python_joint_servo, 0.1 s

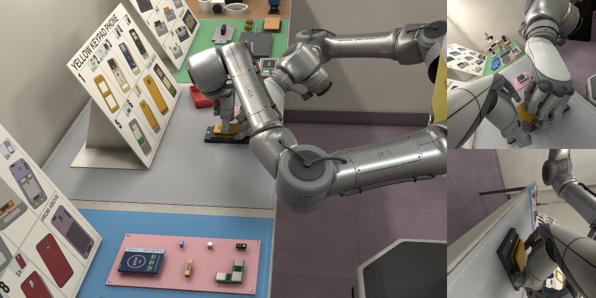R joints 66 44 -62 129 32 -62 0, 610 27 21, 74 2 -67, 1 100 5, 29, tips 14 19 133, 16 81 135, 7 47 78, -11 43 69. L joints 75 40 -45 93 103 -81 -21, 634 26 34, -8 0 -100, 0 100 0, 28, tips 15 -20 122, 17 -81 124, 6 -47 80, -11 -43 71. Torso joints 454. Base. Camera 467 1250 740, 13 -84 -53, -99 -13 -4
right.servo_j([1.156, 0.760, -1.086, 2.257, 0.563, -1.074, -0.001])
right.gripper.move(0.029)
right.move_thumb(0.014, 0.019, 0.133)
right.move_index(0.016, 0.081, 0.135)
right.move_middle(0.007, 0.047, 0.078)
right.move_ring(-0.011, 0.043, 0.069)
left.servo_j([1.317, 0.697, -0.784, 1.631, 1.800, -1.416, -0.363])
left.gripper.move(0.028)
left.move_thumb(0.015, -0.020, 0.122)
left.move_index(0.017, -0.081, 0.124)
left.move_middle(0.006, -0.047, 0.080)
left.move_ring(-0.011, -0.043, 0.071)
torso.move(0.454)
base.move(0.000, 0.000, 0.000)

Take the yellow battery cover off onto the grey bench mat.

right.servo_j([1.160, 0.763, -1.081, 2.255, 0.575, -1.073, 0.001])
right.gripper.move(0.033)
right.move_thumb(0.013, 0.015, 0.134)
right.move_index(0.016, 0.082, 0.135)
right.move_middle(0.007, 0.047, 0.079)
right.move_ring(-0.011, 0.043, 0.070)
left.servo_j([1.313, 0.696, -0.786, 1.633, 1.797, -1.413, -0.364])
left.move_thumb(0.014, -0.020, 0.122)
left.move_index(0.016, -0.082, 0.124)
